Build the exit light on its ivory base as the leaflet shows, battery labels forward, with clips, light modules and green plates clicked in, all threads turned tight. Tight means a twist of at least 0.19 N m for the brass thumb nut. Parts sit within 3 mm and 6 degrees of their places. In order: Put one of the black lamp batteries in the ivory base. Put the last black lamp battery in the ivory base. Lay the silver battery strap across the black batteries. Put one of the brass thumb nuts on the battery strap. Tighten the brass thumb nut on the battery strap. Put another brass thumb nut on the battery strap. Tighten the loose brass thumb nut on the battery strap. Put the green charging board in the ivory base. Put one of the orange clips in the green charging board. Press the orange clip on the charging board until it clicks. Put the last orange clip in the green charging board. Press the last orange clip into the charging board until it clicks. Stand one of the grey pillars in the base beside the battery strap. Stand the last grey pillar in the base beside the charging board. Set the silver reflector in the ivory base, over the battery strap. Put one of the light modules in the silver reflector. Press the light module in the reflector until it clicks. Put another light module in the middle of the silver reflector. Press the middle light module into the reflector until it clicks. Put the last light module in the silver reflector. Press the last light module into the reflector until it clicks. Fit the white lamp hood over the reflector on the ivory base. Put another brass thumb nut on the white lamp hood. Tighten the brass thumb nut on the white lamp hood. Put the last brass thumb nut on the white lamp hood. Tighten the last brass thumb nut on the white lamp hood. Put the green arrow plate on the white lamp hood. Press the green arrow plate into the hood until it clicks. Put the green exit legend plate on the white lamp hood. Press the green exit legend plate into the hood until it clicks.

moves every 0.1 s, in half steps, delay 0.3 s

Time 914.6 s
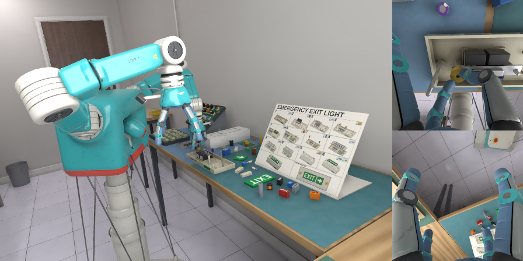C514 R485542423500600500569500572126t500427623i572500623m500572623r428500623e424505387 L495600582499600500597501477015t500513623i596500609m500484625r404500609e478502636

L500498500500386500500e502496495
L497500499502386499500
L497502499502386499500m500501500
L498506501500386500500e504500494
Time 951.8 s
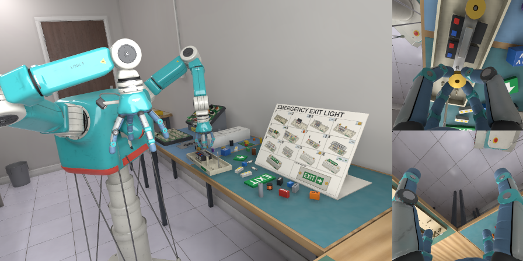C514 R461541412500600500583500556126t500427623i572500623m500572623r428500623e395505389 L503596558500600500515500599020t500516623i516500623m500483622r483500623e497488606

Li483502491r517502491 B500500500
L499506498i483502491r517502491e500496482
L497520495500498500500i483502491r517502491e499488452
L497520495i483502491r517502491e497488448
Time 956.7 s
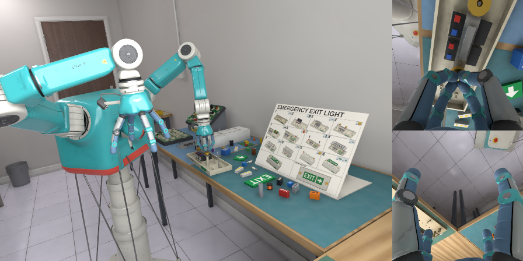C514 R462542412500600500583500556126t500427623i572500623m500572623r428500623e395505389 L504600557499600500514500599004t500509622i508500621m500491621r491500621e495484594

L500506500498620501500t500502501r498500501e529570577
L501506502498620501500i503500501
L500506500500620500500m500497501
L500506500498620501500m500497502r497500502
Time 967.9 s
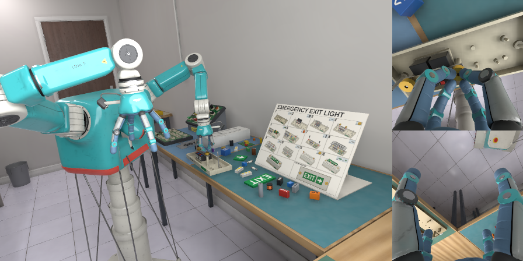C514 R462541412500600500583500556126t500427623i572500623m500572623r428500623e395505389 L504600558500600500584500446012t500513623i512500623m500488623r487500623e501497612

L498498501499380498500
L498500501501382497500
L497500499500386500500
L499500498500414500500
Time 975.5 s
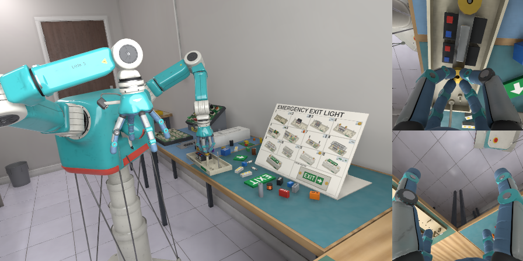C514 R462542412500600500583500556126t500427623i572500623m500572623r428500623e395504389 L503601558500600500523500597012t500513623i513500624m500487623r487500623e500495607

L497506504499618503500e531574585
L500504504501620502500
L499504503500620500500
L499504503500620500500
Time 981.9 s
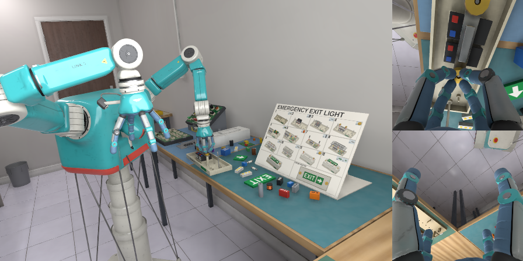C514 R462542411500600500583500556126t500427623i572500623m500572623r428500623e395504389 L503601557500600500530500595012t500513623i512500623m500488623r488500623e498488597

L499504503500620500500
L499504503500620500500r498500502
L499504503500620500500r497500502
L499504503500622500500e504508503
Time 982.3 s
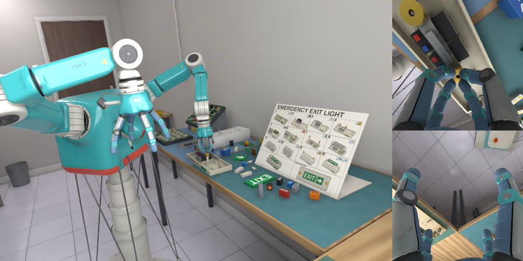C514 R462542412500600500583500556126t500427623i572500623m500572623r428500623e395505389 L504601557500600500587500550013t500513623i514500623m500487623r489500622e501497609

L499504503501620502500i498500500
L499504503501620502500r496500503
L499504503500620500500e503508501
L498504501500622500500r495500503
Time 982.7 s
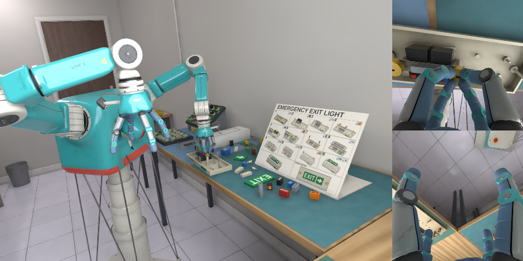C514 R462542412500600500583500556126t500427623i572500623m500572623r428500623e395505389 L504601557500600499593500464013t500513623i514500623m500487623r489500622e502500612

L498504501500622500500
L498504501500620500500i497500499r494500503e504510503
L498504501500620500500
L498504501501620502500r493500503e503508501
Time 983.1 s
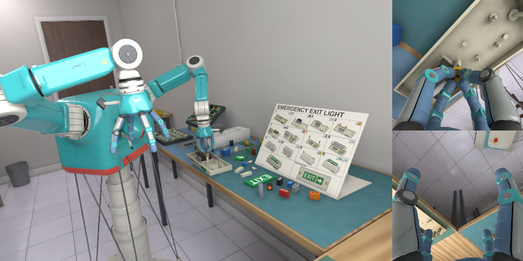C514 R462542412500600500583500556126t500427623i572500623m500572623r428500623e395505389 L504601558500600500530500405013t500513623i514500624m500487623r489500623e502501613

L498504501499622503500i497500499
L496504502499620503500i497500498r492500503e503508501
L496504502500620500500i497500498
L496504502500622500500
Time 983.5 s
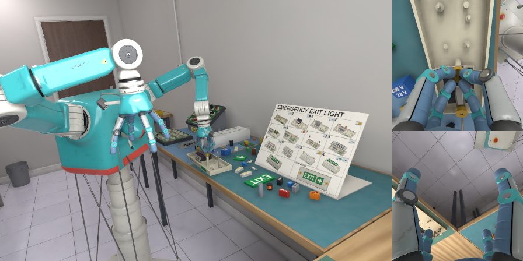C514 R462542412500600500583500556126t500427623i572500623m500572623r428500623e395505389 L504601557500600500445500416013t500513623i513500624m500487623r489500623e502502613

L497504504501622502500i496500498m500502499r492500503e502508504
L499504503501620502500
L499504503500620500500m500503499r492500503e502506499
L499504503498620501500m500503499
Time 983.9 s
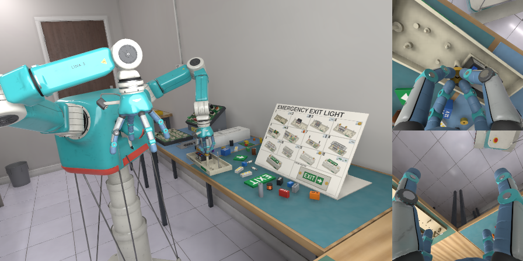C514 R462542412500600500583500556126t500427623i572500623m500572623r428500623e395504389 L504601557500600500400500491014t500513623i514500623m500485624r488500623e502503614

L499504503499620503500
L499504503501612502500i496500498m500504498r493500503e503508501
L501506502500572500500m500505498
Li499500500m500505498
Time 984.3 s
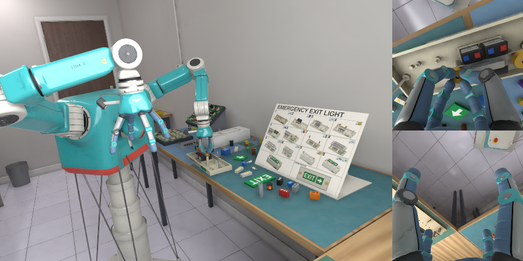C514 R462542412500600500583500556126t500427623i572500623m500572623r428500623e395505389 L503601557500600500430500571015t500513623i513500623m500485624r487500623e502503615

Li502500501m500505498
Lm500505498r493500504
L499504503t500505500i507500501m500500498r488500503
L498498501t500511501i514500501m500492499r480500503
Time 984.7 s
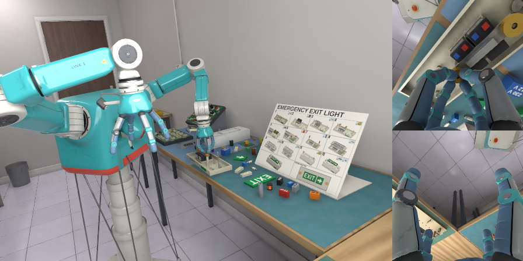C514 R462542412500600500583500556126t500427623i572500623m500572623r428500623e395505389 L504602557500600500465500594013t500513623i511500622m500486623r487500622e502504615

L498492501500496500500i516500501m500490499r477500503
L501492502500464500500t500506500i510500500m500490500r487500501
L498494501500428500500i503500500m500495501r501500499e498492496
L498496501500412500500r507500498
L500498500500410500500
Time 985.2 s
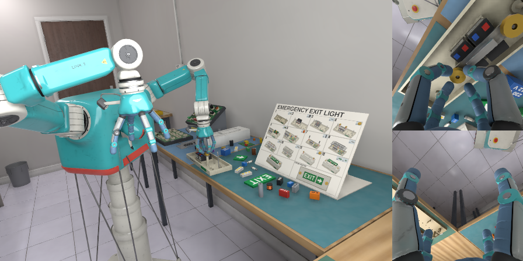C514 R462542412500600500583500556126t500427623i572500623m500572623r428500623e395505389 L504601557500600500464500593027t500522624i522500623m500481622r472500625e502504615

L500506500500408500500r504500499
L498514501500416500500e505506491
L498516501502448499500
L500512500502482499500
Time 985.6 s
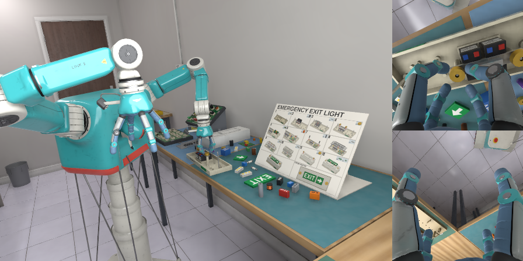C514 R462542412500600500583500556126t500427623i572500623m500572623r428500623e395505389 L504601557500600500418500557034t500524623i525500623m500476623r474500624e502503615

hold
hold
hold
Lt500495500i495500500m500505500r505500500
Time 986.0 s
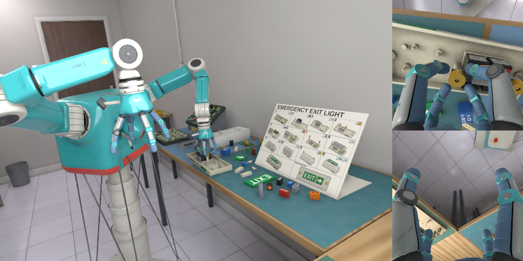C514 R462542412500600500583500556126t500427623i572500623m500572623r428500623e395504389 L504604557500600501402500520034t500524623i525500623m500476623r476500623e503504613

L497498499
Lt500495500i495500500m500505500r505500500
Lt500495500i495500500m500505500r506500500
Lt500495500i495500500m500505500r506500500
Lt500495500i495500500m500501500r506500500
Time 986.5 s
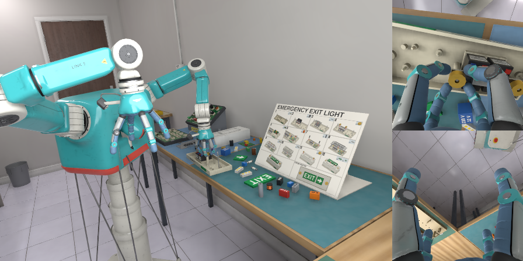C514 R462542412500600500583500556126t500427623i572500623m500572623r428500623e395504389 L504604557500600501402500520027t500520623i521500623m500480623r479500623e503504613

Lt500499500i499500500m500503499r503500499
L500498500497502499500t500486492i481500489m500521488r520500488
L500500500497514499500t500475482i466500474m500536473r535500472
L500500500500528500500t500468474i459500461m500543460r542500459
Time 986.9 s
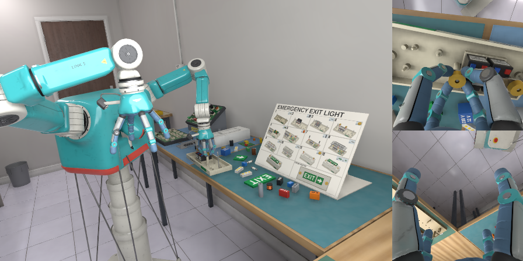C514 R462542412500600500583500556126t500427623i572500623m500572623r428500623e395504389 L504604557500600501402500520022t500516624i518500624m500481624r482500624e503504613

L500498500500536500500t500470475i460500462m500542461r541500461
L500496500500538500500t500470476i461500463m500541462r540500462
L500496500500538500500i461500464
L499496498500536500500
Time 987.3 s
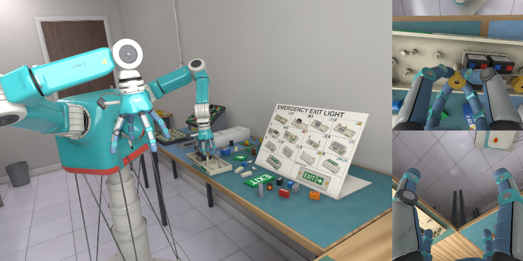C514 R462542412500600500583500556126t500427623i572500623m500572623r428500623e395504389 L504605557500600500406500534017t500514622i515500622m500484622r485500622e503505613

L499496498500528500500
L500496500500518500500
L499496498500514500500
L499496498500514500500e499492494
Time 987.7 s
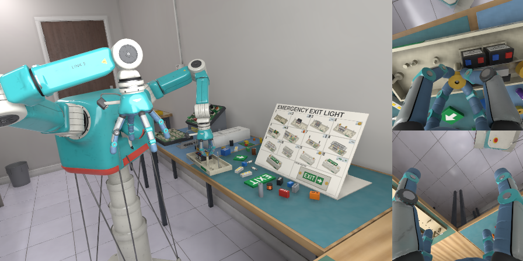C514 R462542412500600500583500556126t500427623i572500623m500572623r428500623e395504389 L504605558500600500418500557017t500514622i515500622m500484622r485500622e503505614

L499496498500514500500
L499496498500514500500
hold
hold
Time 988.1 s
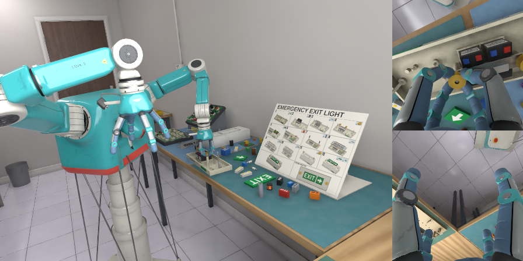C514 R462542412500600500583500556126t500427623i572500623m500572623r428500623e395504389 L504605558500600500424500565017t500514622i515500622m500484622r485500622e503505613

Lt500476483i467500475m500534474r534500474
Lt500491496i487500494m500514494r513500494
Lt500501500i501500500m500499500r499500500
Lt500502500i502500500m500498500r498500500
L498498501t500502499i503500499m500497499r498500499
L498496501t500503499i503500499m500496499r497500499
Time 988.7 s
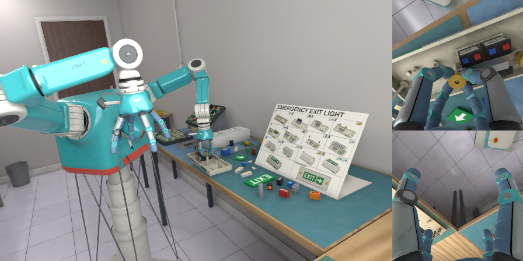C514 R462542412500600500583500556126t500427623i572500623m500572623r428500623e395505389 L504605557500600500427500568018t500515622i516500622m500484623r484500623e503505613

L499478503500498500500t500513500i512500501m500488501r488500500
L500456504500494500500t500516500i512500501m500488501r487500500
L504432518500486500500t500510501i510500501r490500501
L513420536500480500500
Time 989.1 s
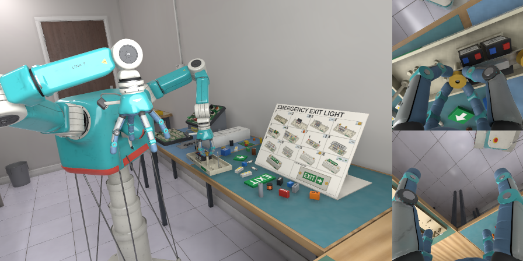C514 R462542412500600500583500556126t500427623i572500623m500572623r428500623e395505389 L504604557500600500427500569024t500518622i519500622m500480622r481500622e503505613

L527444565500474500500
L542482591500470500500r499500500e460498582
L560508600500466500500e466512572
L572518592500464500500e477520554
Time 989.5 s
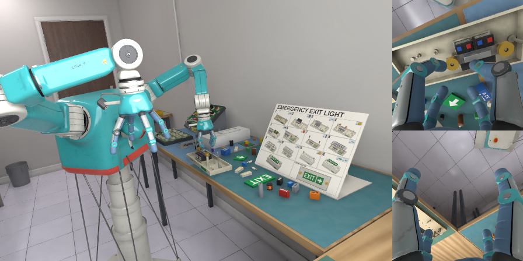C514 R462542412500600500583500556126t500427623i572500623m500572623r428500623e395504389 L506590563500600500420500560050t500532623i531500623m500469623r469500623e496497626

L582520585500462500500
L589520581502460499500
L593516577502462499500
L595514571502462499500
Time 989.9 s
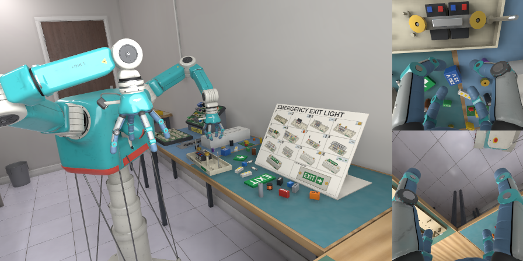C514 R462542412500600500583500556126t500427623i572500623m500572623r428500623e395504389 L518591581500600500408500540050t500532623i531500623m500469623r468500623e490500637

L598512568500464500500
L597512566499468498500e525528479
L593512563501474497500
L584510557502478499500
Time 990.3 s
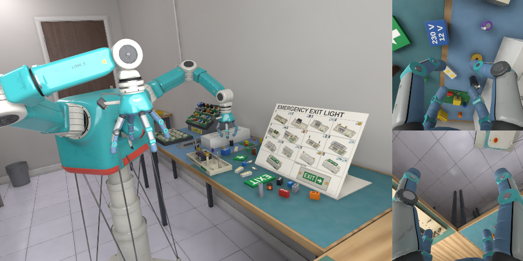C514 R462542412500600500583500556126t500427623i572500623m500572623r428500623e395504389 L538596598499600500401499511050t500532623i531500623m500469623r468500623e491506640

L563506542502486499500
L541502529501492497500
L518498514
hold
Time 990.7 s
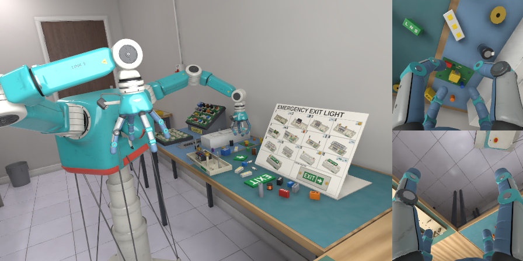C514 R462542412500600500583500556126t500427623i572500623m500572623r428500623e395504389 L558599612499600500400499491050t500532623i531500623m500469623r468500623e497513635

L500496500500500500500
hold
hold
L499514503t500495500i496500500m500504500r504500500
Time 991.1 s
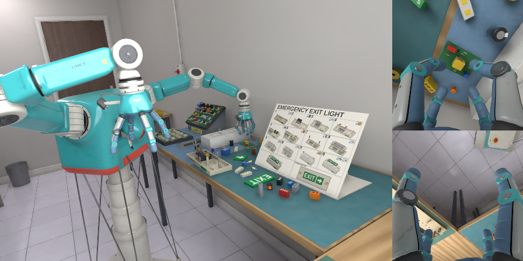C514 R462542412500600500583500556126t500427623i572500623m500572623r428500623e395504389 L563599616500600500401500487050t500532623i531500623m500469623r468500623e499517632

L499532503i495500500m500505500r505500500
L497550504t500494500m500505500r505500500
L497556504499498498500t500494500i495500500m500505500r505500500
L497546504t500494500i495500500m500505500r505500500
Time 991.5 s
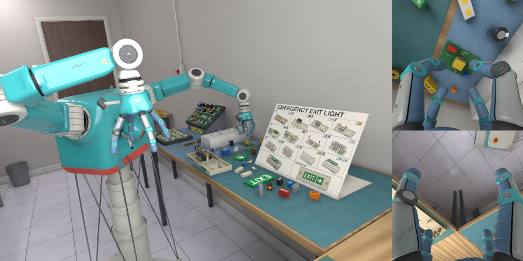C514 R462542412500600500583500556126t500427623i572500623m500572623r428500623e395504389 L563601616500600500401500487048t500531623i531500623m500469623r469500623e499517632

L499528503t500494500i495500500m500505500r505500500
L498512501t500494500i495500500m500505500r505500500
Lt500494500i495500500m500505500r505500500
Lt500494500i495500500m500505500r505500500
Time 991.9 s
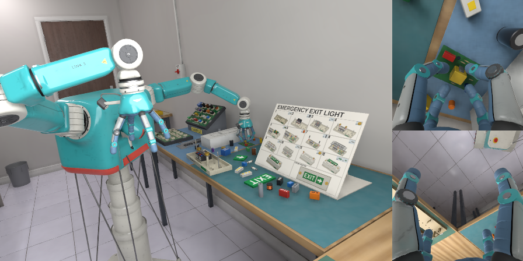C514 R462542412500600500583500556126t500427623i572500623m500572623r428500623e395504389 L563612617500600500401500486034t500523623i525500623m500475623r475500623e501524631

Lt500499500i495500500m500501500r505500500
Lt500500499i495500500r506500500
Li495500500r501500500
L499494498t500497499i499500499m500503499r503500499
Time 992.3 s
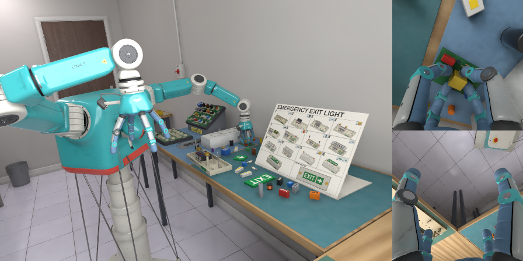C514 R462542412500600500583500556126t500427623i572500623m500572623r428500623e395504389 L563614617500600500401500486024t500517624i519500623m500479624r481500623e501525631

L494480492t500491496i490500495m500512495r512500494
L483464479t500486493i482500490m500521490r521500489e496464502
L464452453i483500491
L444448427t500488494i484500491m500519491r518500490
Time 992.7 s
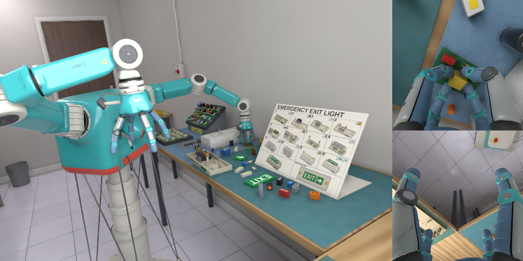C514 R462542412500600500583500556126t500427623i572500623m500572623r428500623e395504389 L563613616500600500401500486024t500517623i516500623m500479624r482500624e501524631

L434450412
L428456404r518500490
L427462402
L427466402e500456469
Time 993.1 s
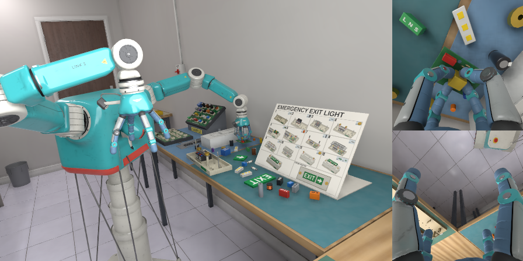C514 R462542412500600500583500556126t500427623i572500623m500572623r428500623e395505389 L556605607500600500401500486021t500515623i514500623m500481623r484500623e499515632

L426466400
L426466400
L427470402
L425474401e508470436
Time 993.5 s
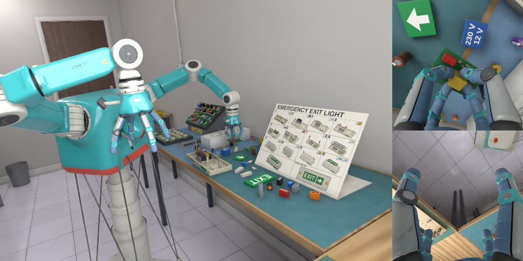C514 R462542412500600500583500556126t500427623i572500623m500572623r428500623e395504389 L541597585501600500401501486021t500515623i514500623m500481623r484500623e497504629

L426486398500502500500
L427502402
L436530415
L449554433e518522420
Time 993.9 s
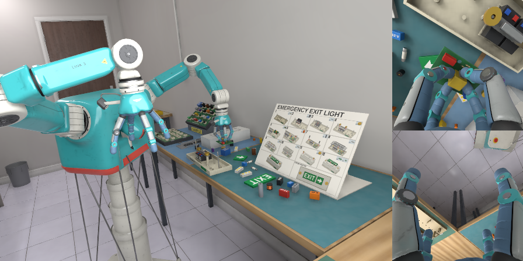C514 R462542412500600500583500556126t500427623i572500623m500572623r428500623e395505389 L525591563500600500401500486021t500515623i514500623m500481623r484500623e499497617

L470558461e515528439
L488544484t500487493i482500490m499521489r521500488
L496524497t500489495i485500492m499519491r518500490
Lm499518491
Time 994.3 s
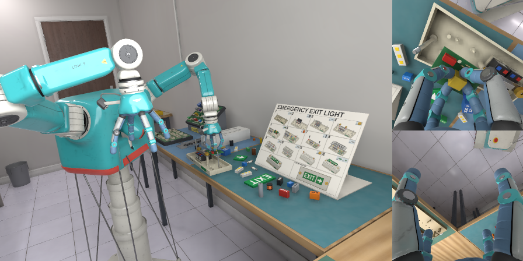C514 R462542412500600500583500556126t500427623i572500623m500572623r428500623e395505389 L511599543500600500401500487021t500515623i514500623m500481623r484500623e503499597

Lm499518491
Lm499518491
L498498501500498500500
L498502501502490499500
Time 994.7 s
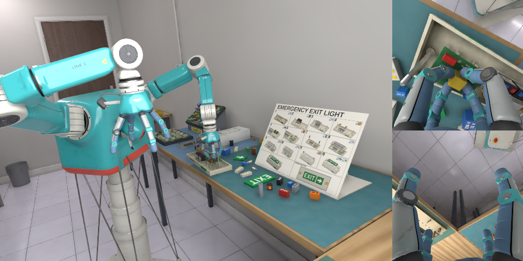C514 R462542412500600500583500556126t500427623i572500623m500572623r428500623e395505389 L510604542500600500401500487021t500515623i514500623m500481623r484500623e504501595

L497506499504484498500
L499506498504488498500
L499506498
L498506501
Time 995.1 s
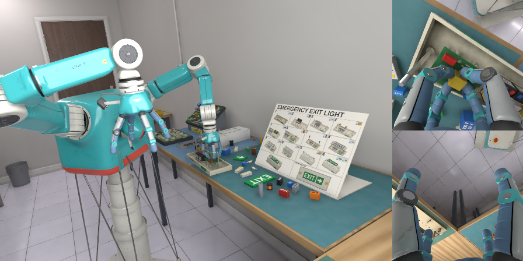C514 R462542412500600500583500556126t500427623i572500623m500572623r428500623e395505389 L510605542500600501402501482021t500515623i514500623m500481623r484500623e504501595

L498506501
L498506501
L498508501
L498508501
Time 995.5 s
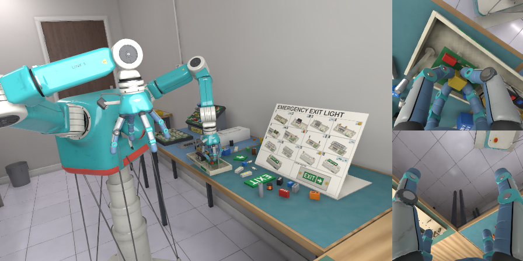C514 R462542412500600500583500556126t500427623i572500623m500572623r428500623e395505389 L510607542501600502402501479021t500515623i514500623m500481623r484500623e504502592

L500506500m499518491
L500506500m499518491
L498506501m499518491
L498506501m499518491
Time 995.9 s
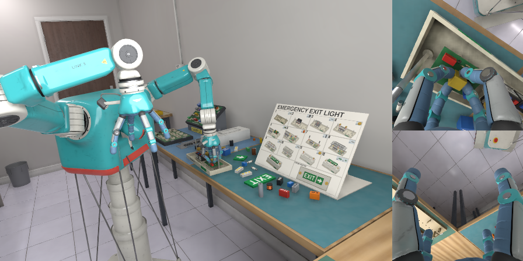C514 R462542412500600500583500556126t500427623i572500623m500572623r428500623e395505389 L510609542501600502402501479021t500515623i514500623m500481623r484500623e505504592

L498506501m499518491
L498504501m499519491
Lm499519491
Lt500487494i482500490m499521489r521500488
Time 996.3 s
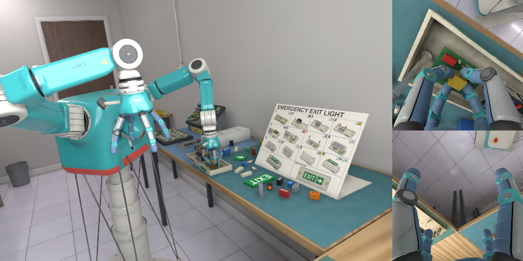C514 R462542412500600500583500556126t500427623i572500623m500572623r428500623e395505389 L510611542501600502402501479021t500515623i514500623m500481623r484500623e505505591

Lt500485492i480500488m499523487r523500486
Lt500488494i483500490m499520490r520500489
Lt500495498i493500497m500508497r508500497
Lt500501500i501500500m500499500r499500500
Lt500502500i502500500m500498500r498500500
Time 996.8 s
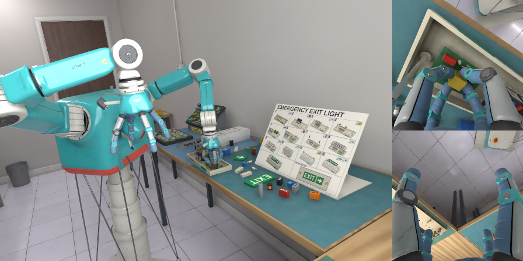C514 R462542412500600500583500556126t500427623i572500623m500572623r428500623e395505389 L510611542501600502402501479021t500515623i514500622m500481623r484500623e506505591

Lt500503500i503500500m500497500r497500500
Lt500504500i504500500m500496500r496500500
L500496500t500509500i510500500m500492500r491500500
L500482500m500495500
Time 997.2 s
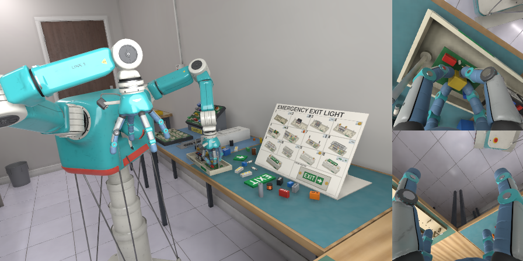C514 R462542412500600500583500556126t500427623i572500623m500572623r428500623e395505389 L510611542501600502402501479025t500517623i516500623m500479624r482500624e506506591

L500462500m500498500r495500500
L498434505e486458522
L500412513500498500500e479444535
L501404529500488500500e474442555
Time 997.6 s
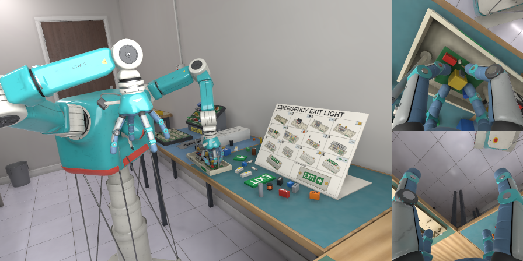C514 R462542412500600500583500556126t500427623i572500623m500572623r428500623e395505389 L510610542501600502402501479039t500525623i524500623m500473624r475500623e505505591

L501412551498476501500e467446574
L503452574498460501500
L505494591498446501500e481498588
L504522589498448501500e491528587
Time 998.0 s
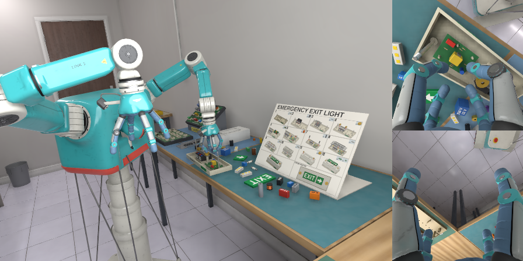C514 R462542412500600500583500556126t500427623i572500623m500572623r428500623e395504389 L510593545501600502403501475040t500527623i526500623m500473624r473500624e501494600

L502534577498458501500e496542578
L501532553500476500500e500536549
L502528530502490499500
L501516511
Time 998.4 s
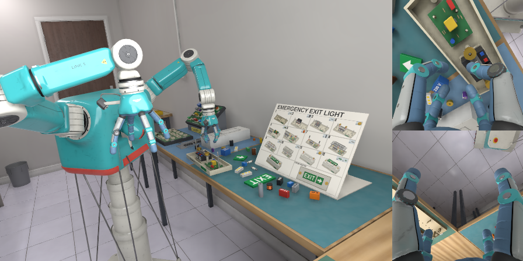C514 R462542412500600500583500556126t500427623i572500623m500572623r428500623e395505389 L511590563500600500417500444040t500527623i527500623m500473624r473500624e496492618

L499504503500500500500
hold
hold
hold
